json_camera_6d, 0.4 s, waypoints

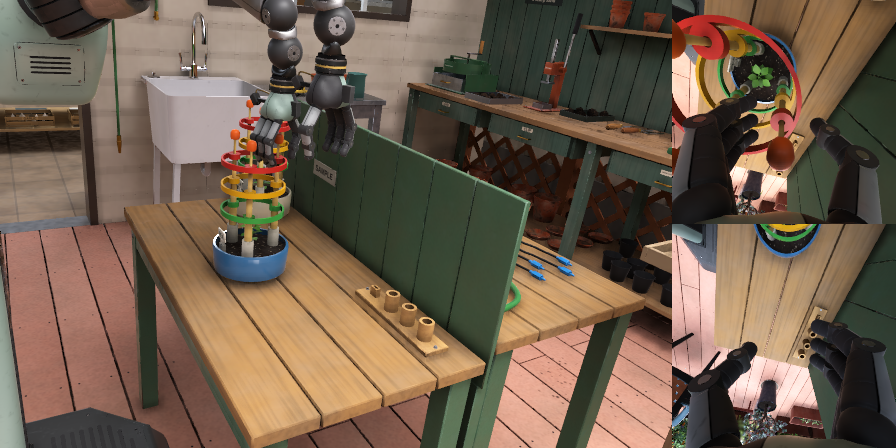R -26 -150 1108, -10 92 38, 61 -24 75, 62, tips 0 -41 145, 23 39 147, 0 39 147, -23 39 147. L -133 -162 1301, -9 92 37, 67 -22 71, 61, tips 0 40 145, 23 -39 147, 0 -38 147, -23 -38 147. Base. Camera 1363, 10 -92 -38
{"right": {"position": [-0.026, -0.150, 1.108], "rotation": [-0.783, -0.305, 0.543, 0.615, -0.241, 0.751], "gripper": 0.062, "thumb": [0.000, -0.041, 0.145], "index": [0.023, 0.039, 0.147], "middle": [0.000, 0.039, 0.147], "ring": [-0.023, 0.039, 0.147]}, "left": {"position": [-0.133, -0.162, 1.301], "rotation": [-0.740, -0.317, 0.593, 0.665, -0.221, 0.713], "gripper": 0.061, "thumb": [0.000, 0.040, 0.145], "index": [0.023, -0.039, 0.147], "middle": [0.000, -0.038, 0.147], "ring": [-0.023, -0.038, 0.147]}, "base": [0.000, 0.000, 0.000]}

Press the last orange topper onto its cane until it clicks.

{"right": {"position": [-0.027, -0.150, 1.106], "rotation": [-0.783, -0.304, 0.543, 0.615, -0.243, 0.750], "gripper": 0.062, "thumb": [0.000, -0.041, 0.145], "index": [0.023, 0.039, 0.147], "middle": [0.000, 0.039, 0.147], "ring": [-0.023, 0.039, 0.147]}, "left": {"position": [-0.157, -0.230, 1.303], "rotation": [-0.740, -0.318, 0.593, 0.666, -0.222, 0.712], "gripper": 0.052, "thumb": [0.000, 0.034, 0.145], "index": [0.023, -0.035, 0.147], "middle": [0.000, -0.034, 0.147], "ring": [-0.023, -0.034, 0.147]}, "base": [0.000, 0.000, 0.000]}
